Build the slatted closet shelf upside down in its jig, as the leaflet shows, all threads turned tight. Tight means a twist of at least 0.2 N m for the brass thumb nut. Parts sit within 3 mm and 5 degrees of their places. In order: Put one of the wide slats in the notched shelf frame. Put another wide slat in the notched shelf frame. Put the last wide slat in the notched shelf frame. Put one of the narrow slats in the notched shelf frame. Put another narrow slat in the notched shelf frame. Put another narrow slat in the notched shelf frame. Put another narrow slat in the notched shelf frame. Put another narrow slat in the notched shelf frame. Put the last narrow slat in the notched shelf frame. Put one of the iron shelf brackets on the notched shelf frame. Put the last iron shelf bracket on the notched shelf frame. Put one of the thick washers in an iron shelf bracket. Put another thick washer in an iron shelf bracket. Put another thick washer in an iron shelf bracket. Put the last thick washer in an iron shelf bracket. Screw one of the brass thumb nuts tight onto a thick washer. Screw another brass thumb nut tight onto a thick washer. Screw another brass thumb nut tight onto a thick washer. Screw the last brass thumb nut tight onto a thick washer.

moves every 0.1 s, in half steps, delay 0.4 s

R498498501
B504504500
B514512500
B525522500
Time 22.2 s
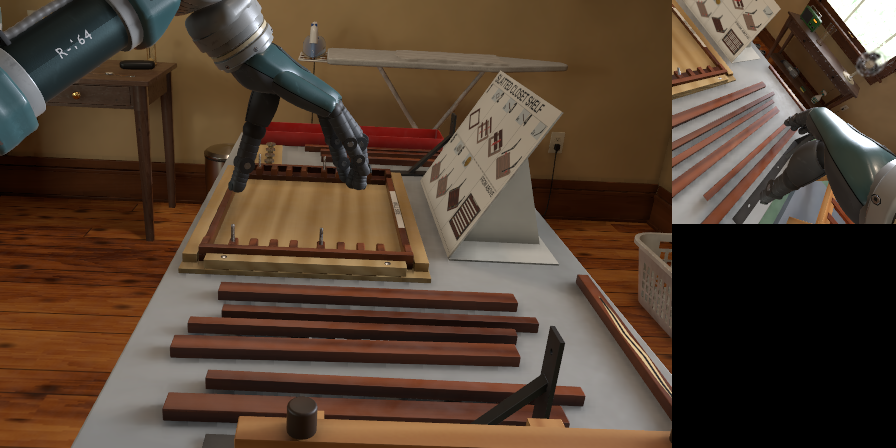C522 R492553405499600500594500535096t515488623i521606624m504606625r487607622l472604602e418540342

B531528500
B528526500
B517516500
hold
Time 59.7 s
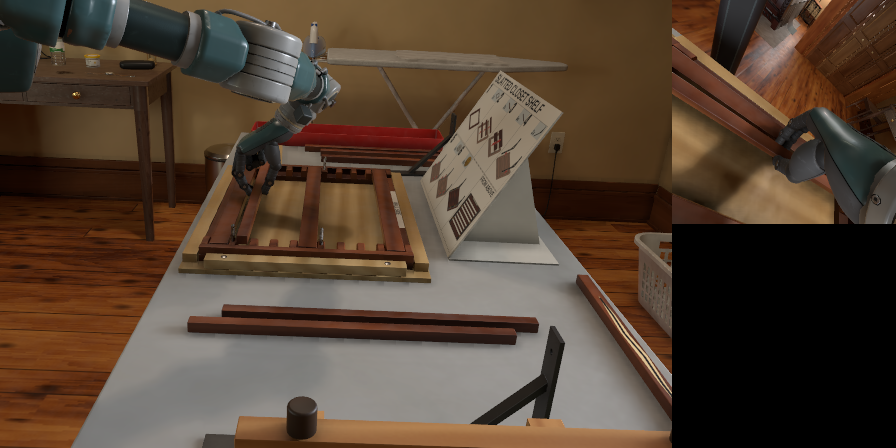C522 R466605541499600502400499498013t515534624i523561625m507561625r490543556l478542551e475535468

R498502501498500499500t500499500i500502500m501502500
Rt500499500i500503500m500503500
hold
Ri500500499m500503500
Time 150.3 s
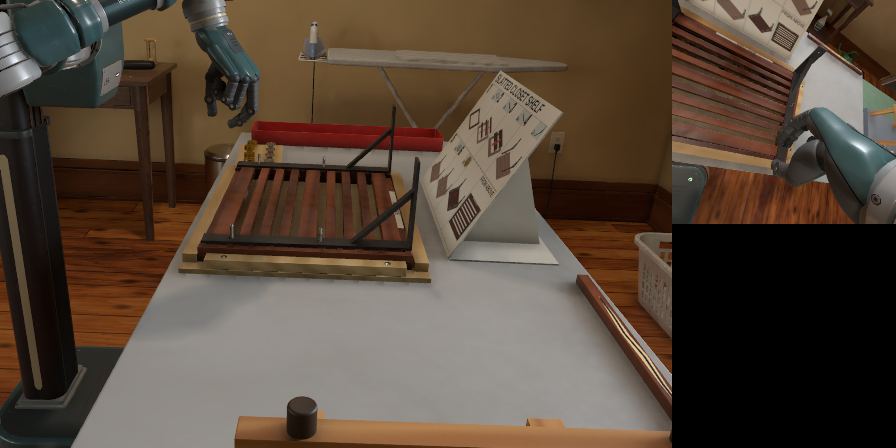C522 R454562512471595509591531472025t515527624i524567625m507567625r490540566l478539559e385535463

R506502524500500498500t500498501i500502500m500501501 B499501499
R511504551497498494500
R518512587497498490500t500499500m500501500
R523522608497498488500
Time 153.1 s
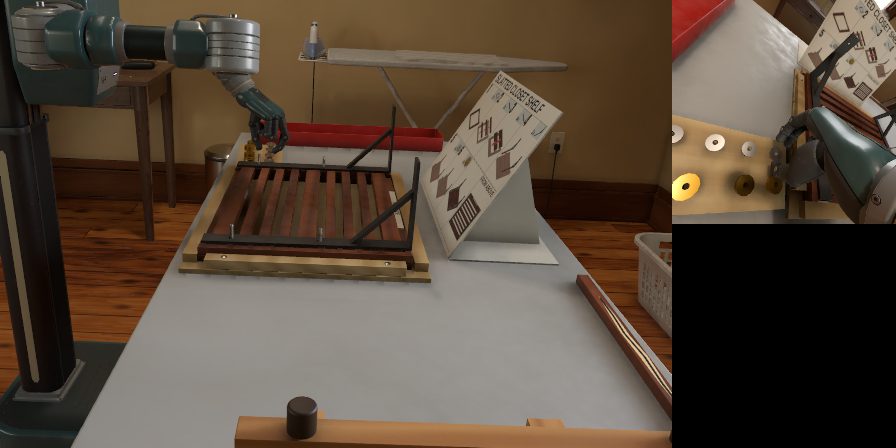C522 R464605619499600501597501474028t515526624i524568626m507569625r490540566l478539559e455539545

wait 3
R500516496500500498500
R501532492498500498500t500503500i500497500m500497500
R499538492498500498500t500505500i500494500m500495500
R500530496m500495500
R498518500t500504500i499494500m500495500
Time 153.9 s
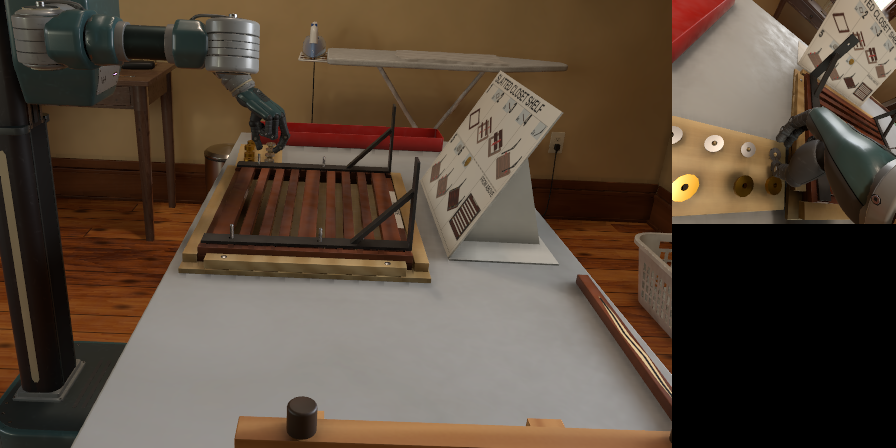C522 R465605618499600501597501474028t515526624i524568626m507569625r490540566l478539559e455539545

Rt500504500i499494500m500495500
Rt500502499i499498499m500499499
Rt501507498i499497498m500497498r500500499l501501499
Rt501513496i499494497m499495497r500500497l501501497
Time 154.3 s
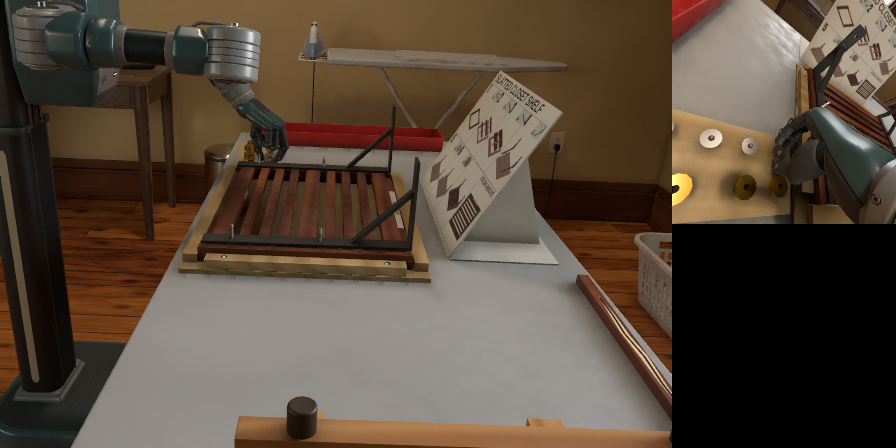C522 R465611617500600500597500474019t515530624i524563626m507564625r490540566l478539559e455542544

Rt501514496i499493498m499494498
Rr500500497l501500497
R498490500r500500497
R500474500i499493498l500500498e500478500
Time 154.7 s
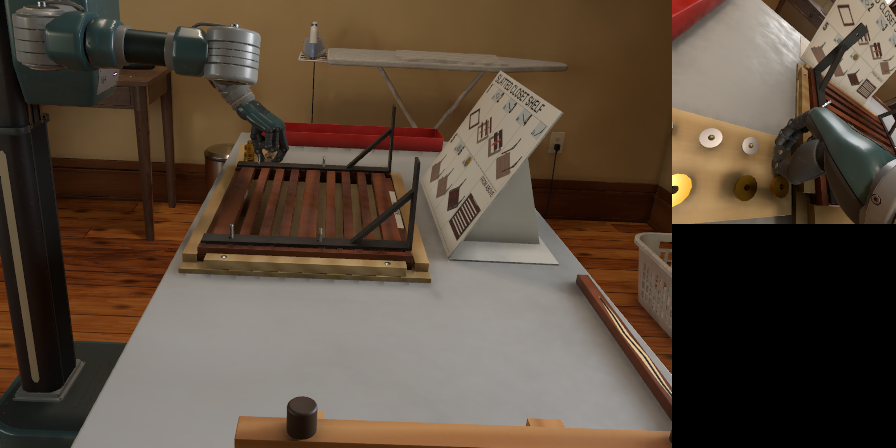C522 R465612617500600500597500474017t515530624i524562625m507563625r490540565l479539558e455543544

R508454481r500500497l500500498
R521440452
R532442413r500501497l500501498
R537452384
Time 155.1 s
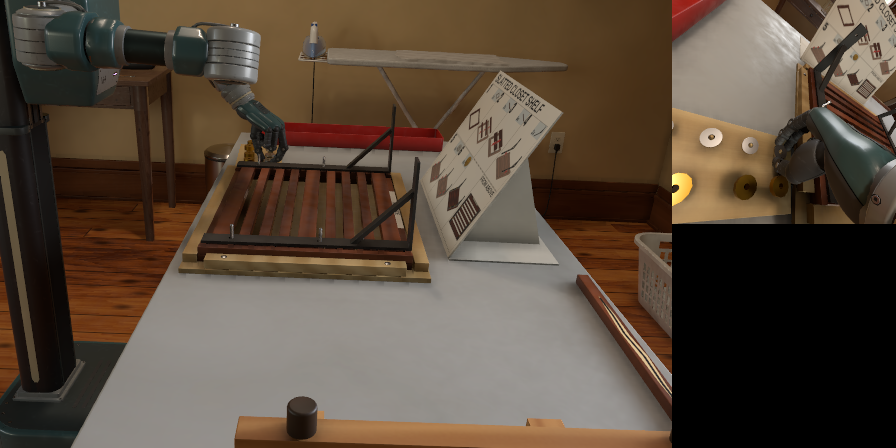C522 R465610617500600500597500474016t515532624i524562625m506562625r490540561l479539555e455541544

R533466366e456470360
R525474361r500501498l500501499e442474361
R517478360e426480358
R508484359e413492366
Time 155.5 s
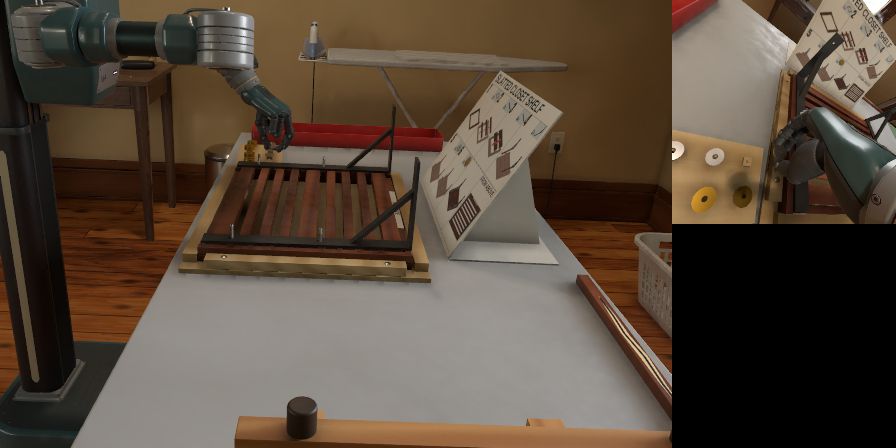C522 R471599602500600500597500474015t515532624i524562625m506562625r490541558l478540552e452534527

R504488357r500501499e399500373
R498488356e386502380
R490492356e373508390
R484492357e364516405
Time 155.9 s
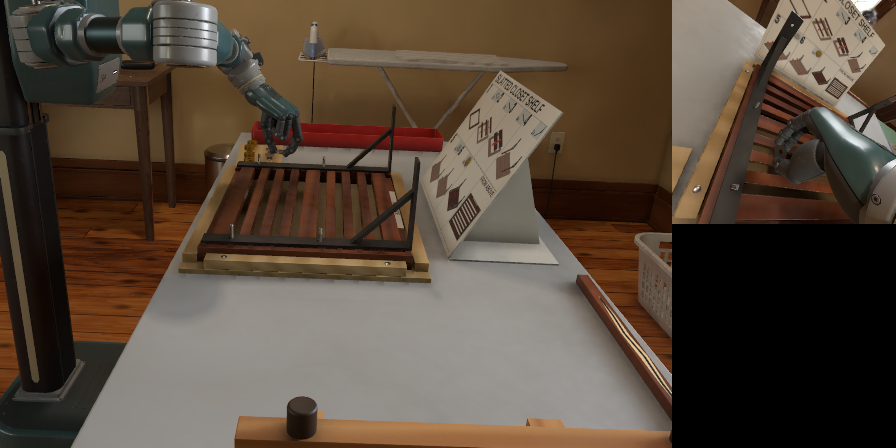C522 R475595577500600500597500474015t515532624i524562625m506562625r490542556l478541551e443530505

R478496357e355524418
R476496356498502500500e353526434
R470500358e348528446
R466500359
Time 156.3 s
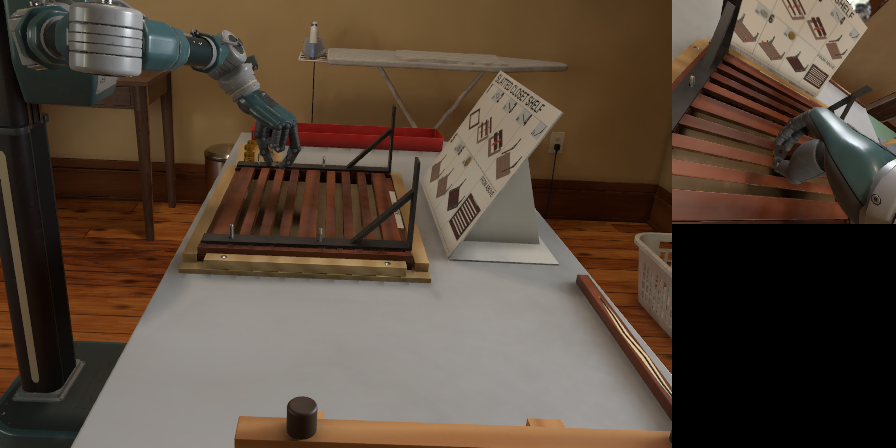C522 R474593544500600500597500475015t515532624i524561625m506562625r490543556l478541551e414531476

R460504361
R457508366498500500500
R459514385
R468518419
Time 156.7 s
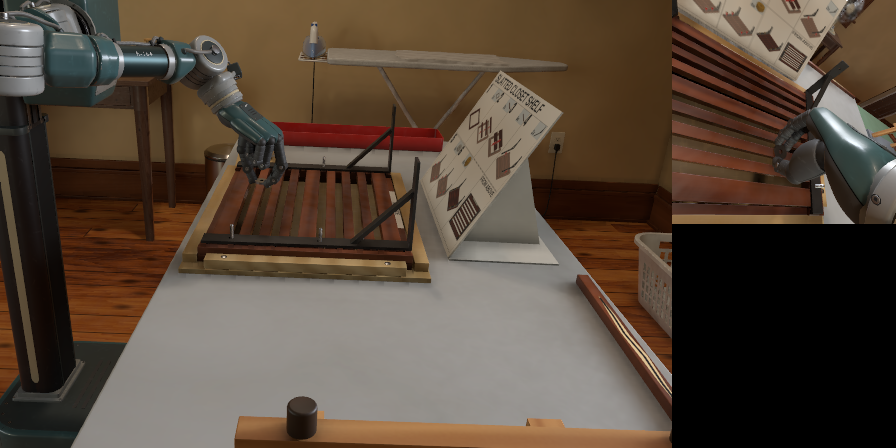C522 R470593519500600500597500474015t515532624i524562625m506562625r490543556l478541551e392535467

R479518454
hold
R498502496
hold
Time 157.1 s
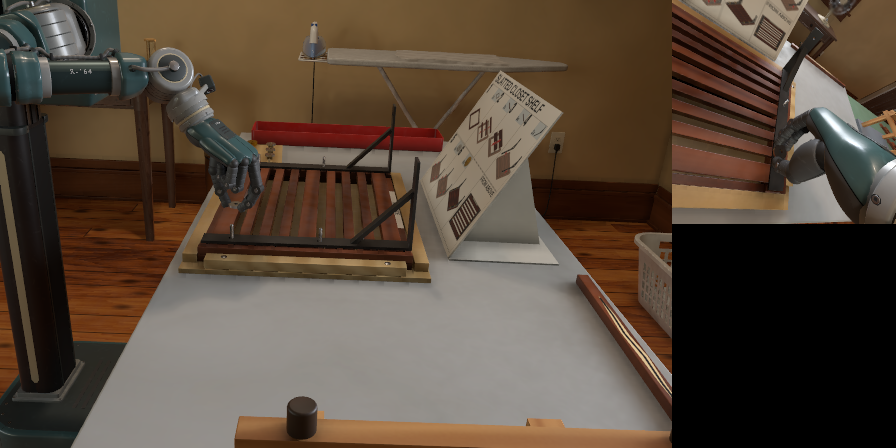C522 R462595492500600500597500474015t515532624i524561625m506562625r490543556l478541551e362543464

hold
hold
hold
hold
hold
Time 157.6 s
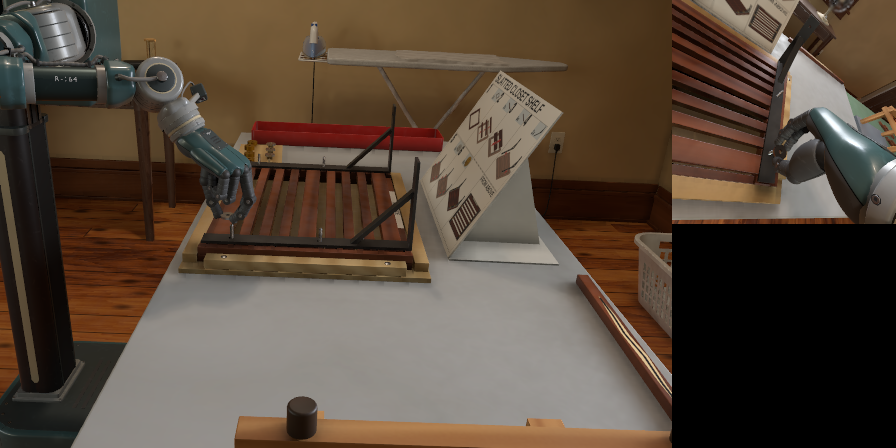C522 R461597489500600499597500474015t515532624i524561625m506562625r490543556l478541551e360543464

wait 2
R502506502500500496500
R506514501499498494500
R506516501
R504514500
R502514502498500498500
R498516502t500509497i499494498m500496498
R498518502t500503499i499498499m500498499
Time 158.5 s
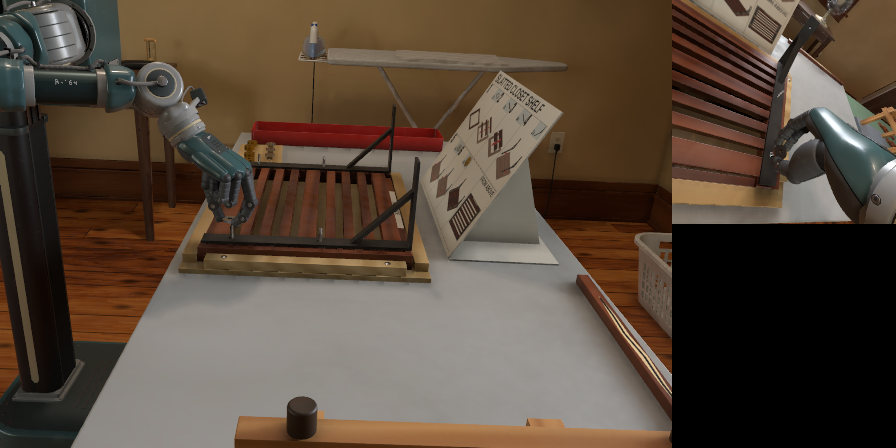C522 R462599489502600499597498475015t515532624i524561625m506562625r490543556l478541551e360543464

R498518502t500499500i500501500m500501500
R498512502t501499500i500502500
R498504502t501499500i500502500m500502500
Rt500498500i500502500m500503500
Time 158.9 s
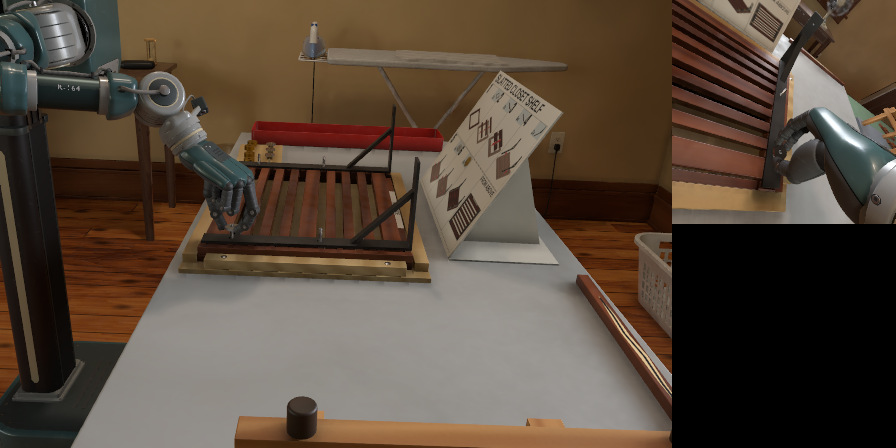C522 R462602489503600498597497475016t514531624i524561625m506562625r490543556l478541551e361543464

Rt500496500i500503500m500504500
hold
Rt500496500i500502500
Rt500496500
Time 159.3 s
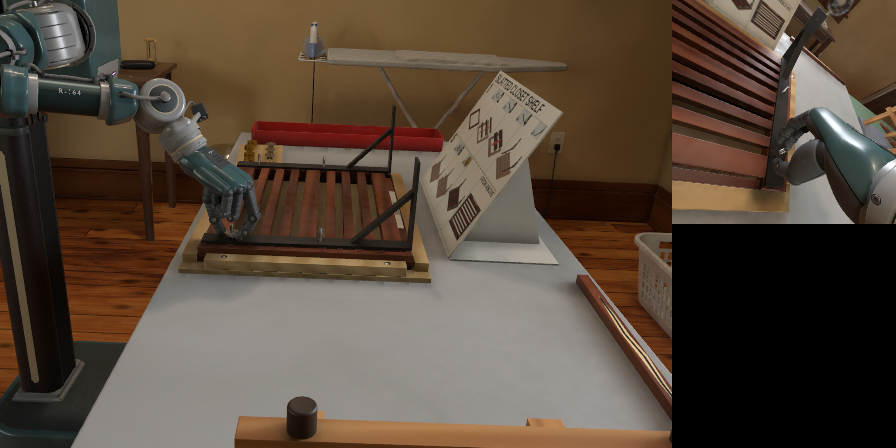C522 R462604489503600498597497475020t515529624i524564625m506565625r490543556l478541551e361543464

R498490502
R498472502t500497501
R503456514t500500501i500501500r500499502l500499501
R512452537500498500500r500497503l500499504
R523458572500496500500r500498506l500499503
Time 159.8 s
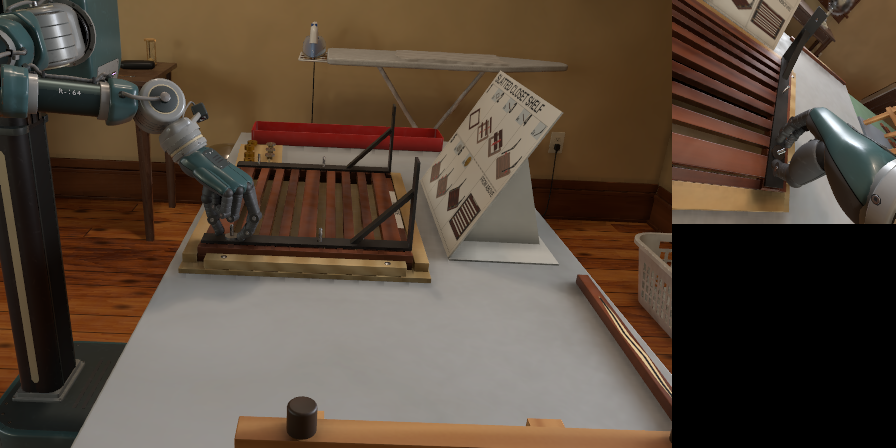C522 R462604489503600499597497475027t515526623i524567625m506568625r490543556l478541551e361543464

R531470608500494500500r500499504l501499505
R533480633500494502500m501500500l501499504
R530488646500492502500r500500502l501499504e624468514
R526490648500492502500r500500502l500500502e633466521
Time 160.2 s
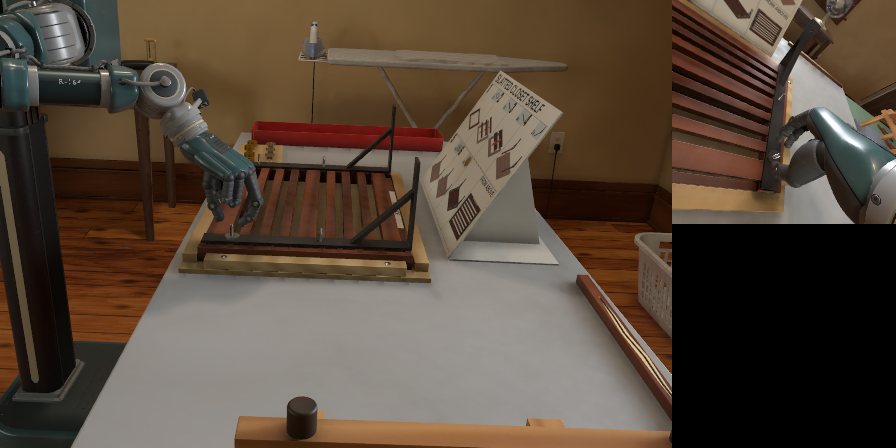C522 R463597492503600498597497475028t515525624i524568625m506568625r490541558l478540553e362542464

R520492647500492500500r500500502e634464535
R514498647500492500500r500500502l500500501e638470551
R512498648500492500500r500500502e637474565
R509500650502494502500e634480579
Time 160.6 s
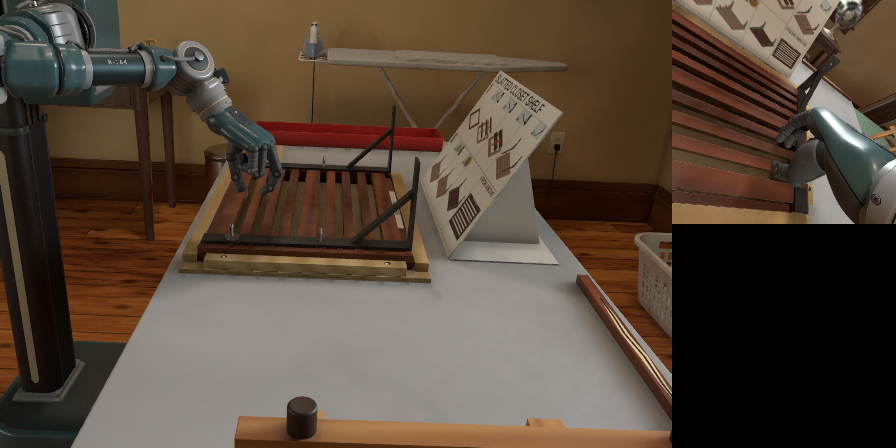C522 R470593519502600499598498480028t515525624i524568625m507568625r490540563l479539558e390536466

R504502648502494502500e628488596
R500502649502492500500e617490605
R496504649500492500500e608492614
R492506649500492502500e597500625
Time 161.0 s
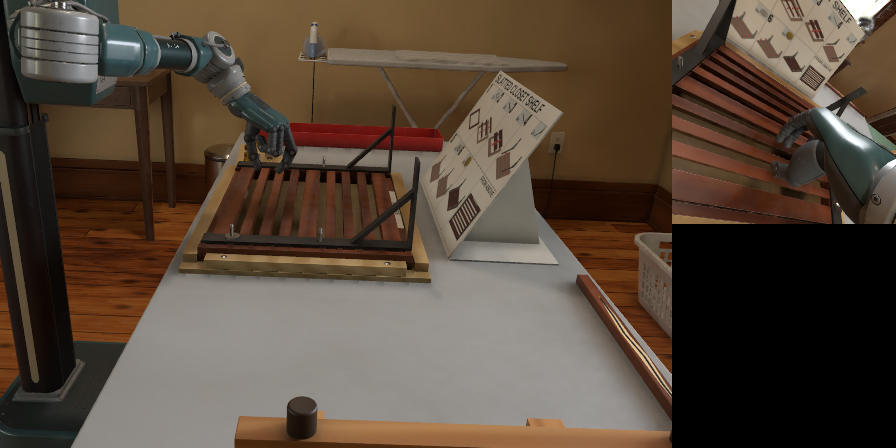C522 R473592549502600499599498485028t515525624i524568625m507568625r490540565l478539560e419530479

R490508648500494502500e583504631
R488510646502494500500e567506634
R484510646502492500500e555512633
R480512647502492500500e543518634
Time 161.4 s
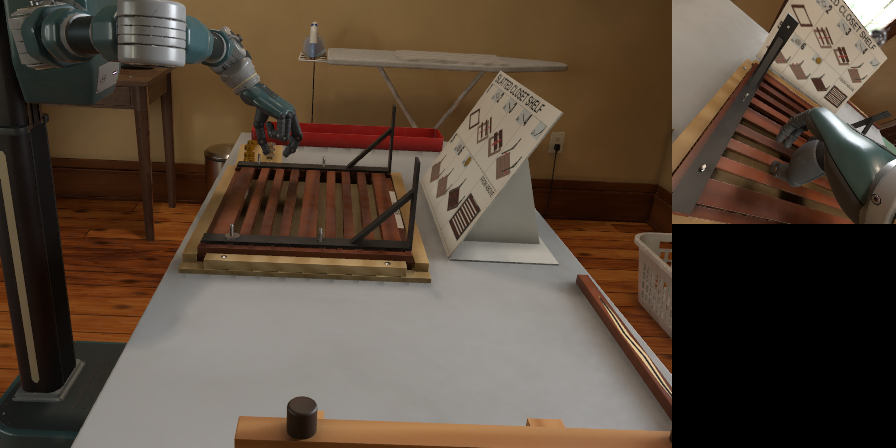C522 R473593574501600499599499489028t515525624i524568625m507568625r490540565l479539560e436528496

R478514645500492500500e530516642
R474522641500494500500e518520639
R471526637500494500500e507528632
R473532615502496500500e500554606
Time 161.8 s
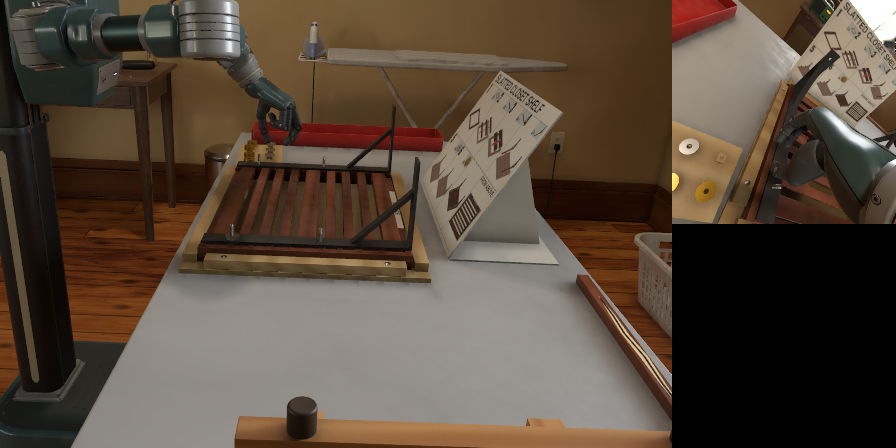C522 R471595607500600500600500495028t515525624i524568625m507568625r490540565l479539560e453530531

R480536580502496500500e495570571
R488530541e495562533
R493516515e497530512
R498504502
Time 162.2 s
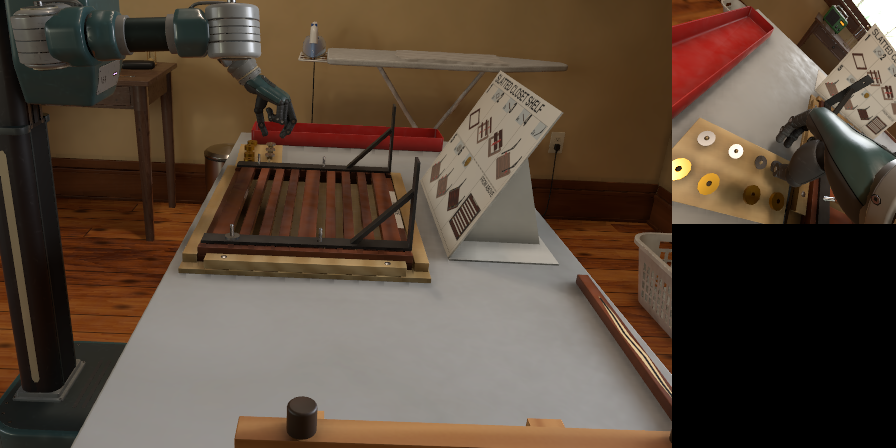C522 R466599632499600499600501498028t515525624i524568625m507568625r490540565l479539560e455534552

hold
hold
hold
hold
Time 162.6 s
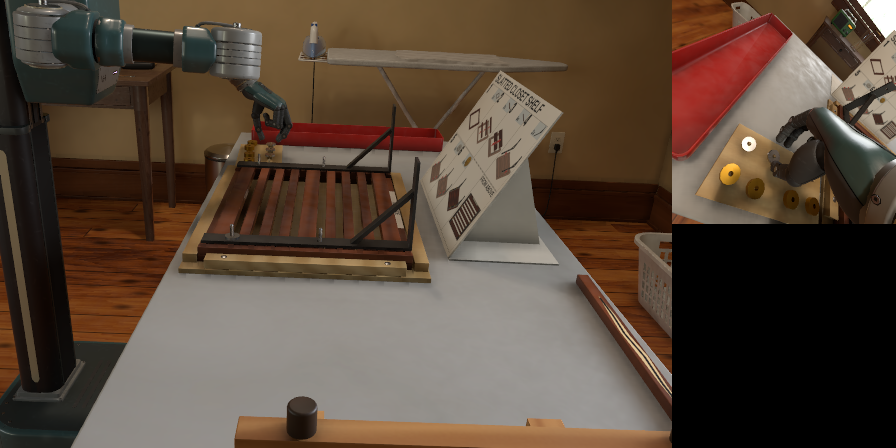C522 R463605643499600500600501500028t515525624i524568625m507568625r490540565l479539560e454544562

R498500498
hold
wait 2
R498516498e498528498
R495532494498500500500t500503500i499497500m500497500e496550496
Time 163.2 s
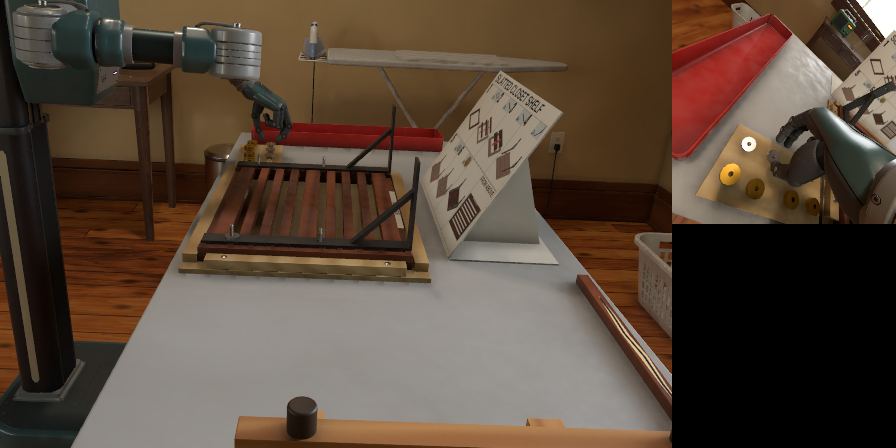C522 R463605643499600500600501500028t515525624i524568625m507568625r490540565l479539560e454544561

R495538494t500505500i499495500m500495500e495552492
R498530496t500505500i500495500e495538494
R498518498t500505500i500495500m500495500e497522494
Rt500499500i500495500m500498500
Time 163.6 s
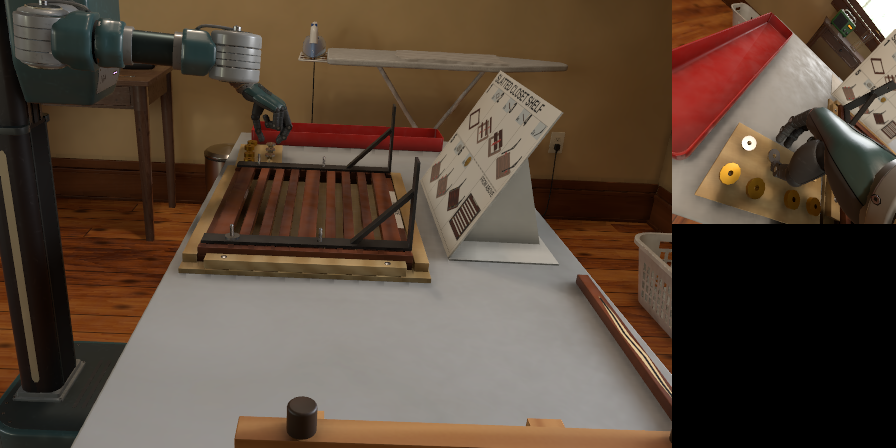C522 R463608642499600500600501500027t515526624i524567625m507567625r490540565l479539560e454549561

Rt501504499i500498499m500498499
Rt501510497i499496498m499496498r500501498l501500498
Rt502516495i499495497m499494497r500500497
Rt501514496i499494498l501500497
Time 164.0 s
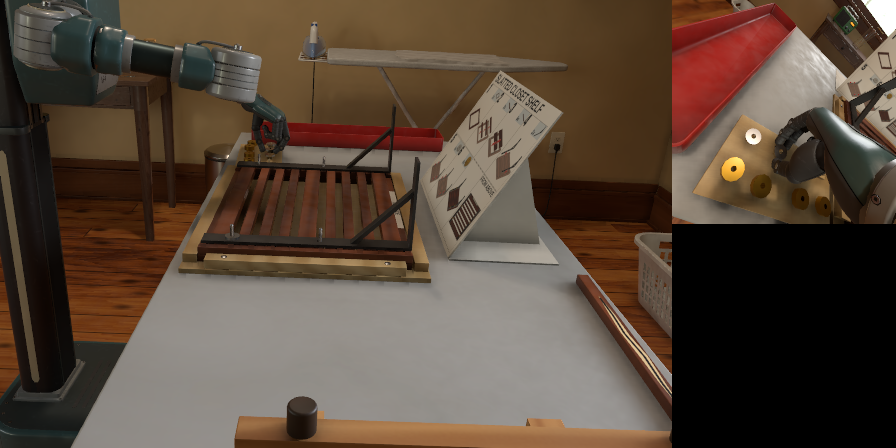C522 R463612642499600499600501500019t515529625i524563626m507563626r490540565l479539560e453554560

Rr500500497
R498490502t500511497i499495499m500495498r500500497l501500497e498506502
R500476502t500509498i499496499r500500497e500504496
R507460489r500500497l500500498
R521450466l500500498
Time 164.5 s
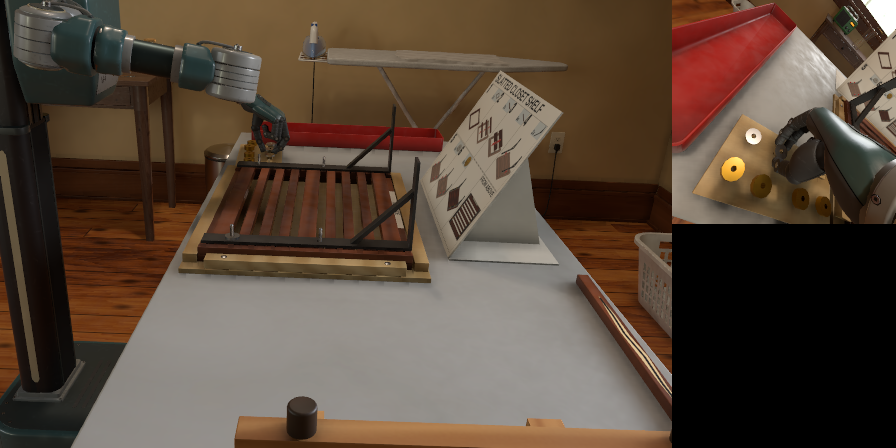C522 R463612642499600499600501500016t515531624i524562625m506562625r490540563l479539557e453554560

R540446438m500496499r499501498l500501498
R556448414
R567454399
R570462395m500495498r500501499l500501499e493468388
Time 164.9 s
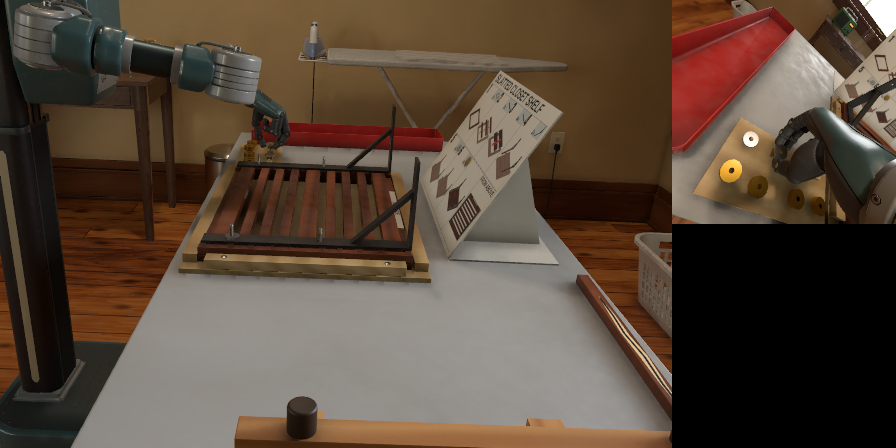C522 R464607641499600499600501500017t515531624i524562625m506562625r491540559l479539554e454552557

R570468395
R570474395e478490400
R570484397m500494498r500501499l500501499e473504408
R569496399
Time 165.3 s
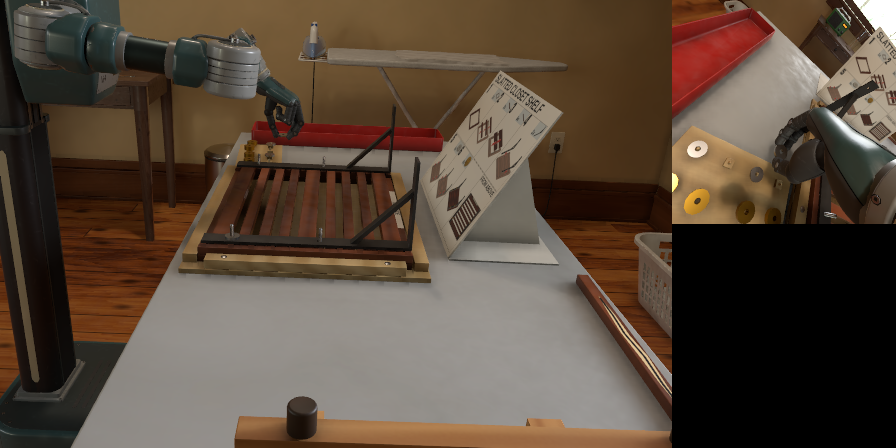C522 R476597623499600500600501500017t515531624i524562625m506563625r490541558l479540553e454547537

R556512418t501511497i499495499r500501499
R535526446t501513496i499494498m500493497
R516528476t501511497i499495499m500494498
R503516494t501510497i499496499r499501500
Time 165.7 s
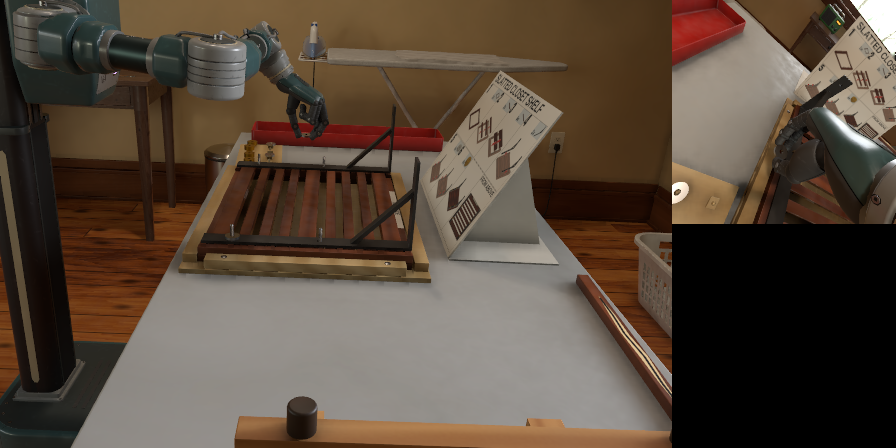C522 R489593605499600500600501500017t515531624i524562625m506563625r490542557l478541552e451545522

Rt501509498m499495498
hold
hold
hold
